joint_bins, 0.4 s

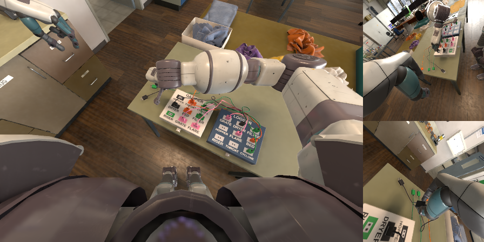R joints 72 28 -89 126 23 -80 40, 503 99 169, 31 -20 -93, 62 79 3, 8, tips 23 39 153, 23 78 155, 9 56 78. L joints 47 74 -25 100 110 -85 -55, 555 462 353, 0 1 -100, -26 96 1, 19, tips 21 -31 153, 22 -86 155, 9 -55 93. Torso joints 563. Base. Head 0 69. Camera 92 0 697, 36 0 -93, 0 -100 0

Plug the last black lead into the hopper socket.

133 143 103 148 80 119 109 0 128 129 128 128 127 128 128 128 128 128 128 128 128 128 128 128 43 128 128 128 128 128 128 128 128 128 128 128 128 128 128 128
